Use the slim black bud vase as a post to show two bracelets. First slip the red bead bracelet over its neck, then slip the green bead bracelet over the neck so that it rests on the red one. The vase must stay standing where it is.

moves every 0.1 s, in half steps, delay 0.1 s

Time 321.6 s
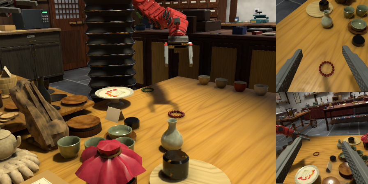C518 R398498509593507464464529411080e347483581 L539554498493558419400500509080e534514603

L501496501
L503494503
hold
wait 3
R503506503e500508497 L501506501e497510497
R503520503e500522497 L501520501e497524497
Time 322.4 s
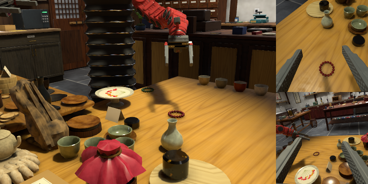C518 R399498509593507464464529411080e347483581 L539553498493558419400500509080e534514603

R501538504e500540497 L501538501e497540497
R500552503e502552496 L501552501e497550497
R501560501e502558496 L501560501e497554497
R501556501e502558496 L500558503e499556499
R503554503e500556497 L500556503e499556499
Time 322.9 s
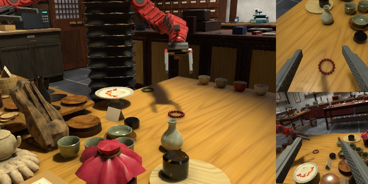C518 R398507509593507464464529411080e347491581 L539562498492557419400500509080e534522603

R501552504e500556497 L500554503e497556497
R501552504e500554497 L501552501e497554497
R500548503e500552497 L501548501e500552497
R501548501e500552497 L501550501e500552497
R501550501e500554497 L501552501e500554497
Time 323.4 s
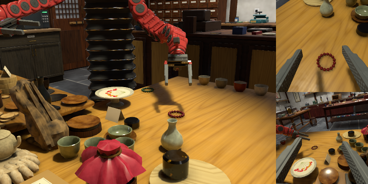C518 R399518510593507464464529411080e347502581 L539574498493557419400500509080e534533603

R503548503e500552497 L501548501e500554497
R503538503e499544499 L500538503e501548499
hold
R500506503
L500498500
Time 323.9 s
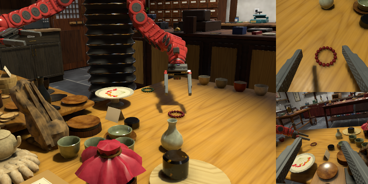C518 R399528509593507464464529411080e347512581 L539583498493558419400500509080e534543603

R500500503
hold
hold
hold
L497512494
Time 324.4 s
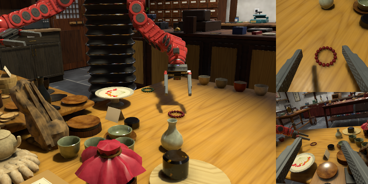C518 R399528509593507464464529411080e347512581 L539583498493558419400500509080e534544603

L495528486
L493548474
L492562470
L490566474
L494564481
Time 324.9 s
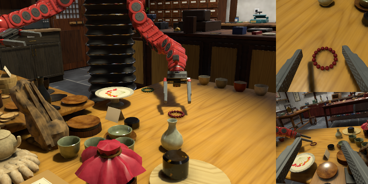C518 R399528509593507464464529411080e347512581 L538591493492557418400499510080e531546598

L495552488
L496544496
L497528500
hold
hold
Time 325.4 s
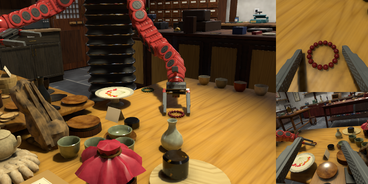C518 R399528509593507464464529411080e347512581 L537601490492557418400500509080e527548592

L500500500499500499479
hold
L500500500500500500500
hold
hold
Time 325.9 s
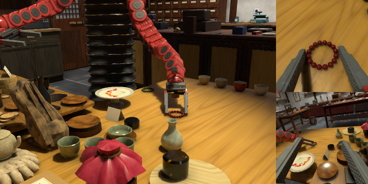C518 R398528510593507464464529411080e347512581 L536601490492557418400500509065e526549592

L501500501500500500493
L501500501500500500504
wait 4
L499478501
L494454500
L490416498500502500500
L484394501
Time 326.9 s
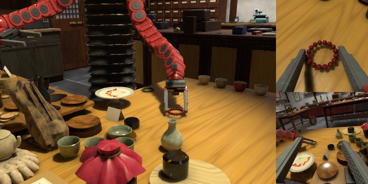C518 R399528509593507464464529411080e347512581 L536597490493557418400500509065e527548593

L482376501500504500500
L476368500e525450504
L470362497499504501500
L462364497500506503500
L448372493500508503500
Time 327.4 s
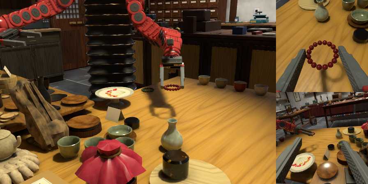C518 R399528509593507464464529411080e347513581 L531570490492557418401501510065e532538595

L432384491500508503500
L407408487501510501500
L386430485500510500500
L371458482500512500500e438488459
L365480482499512501500e427502461
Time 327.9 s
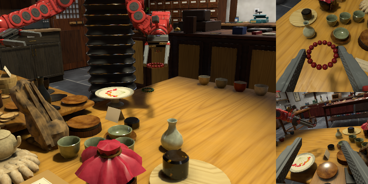C518 R399528509593507464464529411080e347512581 L513550487487557419401501516065e530527590

L361492483499512501500e420508462
L359498485499512501500e417506465
L359498488500510500500e411502465
L359498488500512500500e414496468
L359500490500512500500e415492472
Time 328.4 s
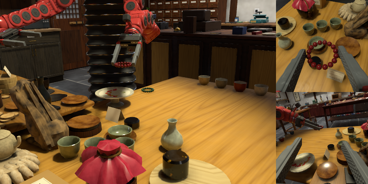C518 R399528509593507464464529411080e347512581 L484549483480557420403500525065e514528583

L359500490500510500500e415482475
L360498492500510500500e409480474
Re500498497 L360494489499510501500e403476477
Re499498496 L360494489499510501500e396474478
L362494488497510500500e386472482
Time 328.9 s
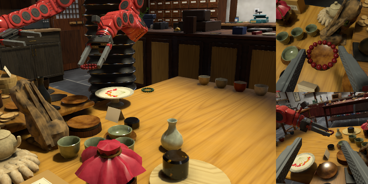C518 R399528509593507464464529411080e347512581 L454550480473557422406500533065e496525577

L362498488497510500500e377472487
L362494488497510500500e369466489
L370494488497508500500e369464495
L384496492499506499500e373460497
L407496496499506499500e395462498
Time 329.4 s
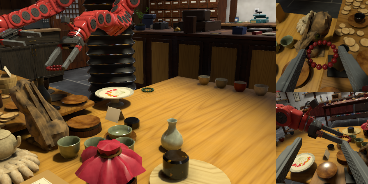C518 R398528509593507464464529411080e347512581 L425550476466556424408500540065e471518574

L431498498e424472499
L462498500e456484499
Le476490497
hold
hold
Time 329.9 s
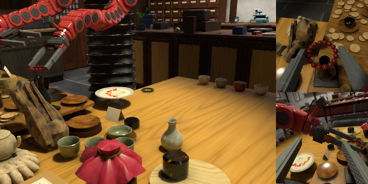C518 R398528509593507464464529411080e347512581 L413550476465556425409500542065e456513574

L503498503
hold
L501506504
L500522506499502501500e490502504
L500540506
L501552504
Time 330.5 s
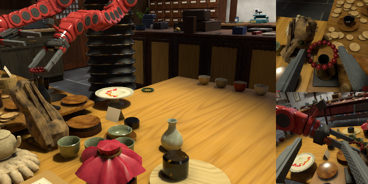C518 R398528509593507464464529411080e347512581 L413552476464556425410500543065e456513574

L501556504
L501562504
L500556503e486516497
L503548503e486510494
L501542504
